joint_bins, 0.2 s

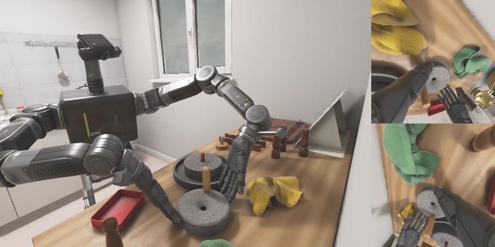R joints 93 17 -81 79 -82 52 -31, 593 128 116, 11 99 -13, 8 -14 -99, 28, tips 56 104 74, 25 140 101, 4 155 100, -16 142 100, -40 123 85. L joints -53 141 33 66 -2 68 -111, 598 221 119, -8 -99 -13, -11 -12 99, 29, tips 55 -104 75, 26 -141 100, 3 -155 100, -16 -142 101, -40 -124 84. Torso joints 171. Base. Camera 973 -73 416, -84 46 -29, 50 86 -7

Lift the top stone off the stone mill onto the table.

127 136 130 133 131 130 124 28 128 128 128 128 128 128 128 128 128 128 128 128 128 128 128 124 127 129 115 128 138 125 29 128 128 128 128 128 128 128 128 128 127 127 126 128 128 128 128 128 128 128
